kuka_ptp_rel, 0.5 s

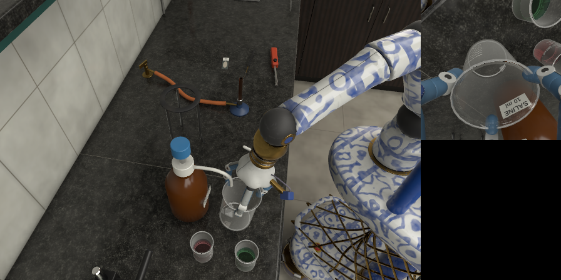R joints -82 25 0 87 -4 55 13, 157 534 119, 9 21 -97, 33 92 23, 79, tips 0 -44 146, 43 26 146, -41 26 146. Torso joints 506. Camera -149 806 828, 55 -33 -77, -54 -84 -3

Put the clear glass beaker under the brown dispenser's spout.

PTP_REL {A1 0.01, A2 -0.24, A3 0.00, A4 0.23, A5 0.01, A6 -0.05, A7 -0.01}
SET_thumb({thumb_x 0.0, thumb_y -10.7, thumb_z 2.1})
SET_index({index_x 21.0, index_y 14.5, index_z 4.2})
SET_middle({middle_x -17.0, middle_y 8.4, middle_z 2.4})
